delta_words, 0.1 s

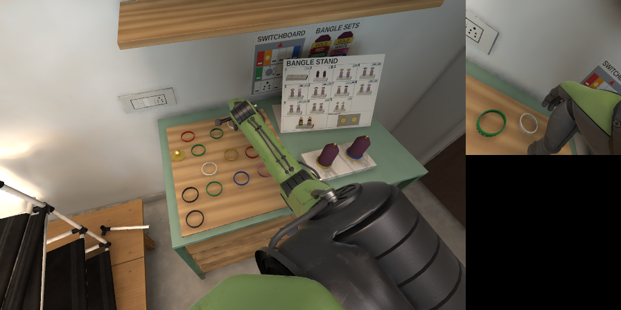R 7 607 642, 0 96 27, -11 -27 96, 74, tips 15 2 124, 21 91 125, 4 91 126, -12 92 122. Base. Head -37 53. Camera 707, 0 80 60, 100 0 0

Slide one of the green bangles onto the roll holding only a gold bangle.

R left 49 down 8 away 1 tipnear 10 cw 1 open 1t500499500i500500500m500500500r500500500 B500500500
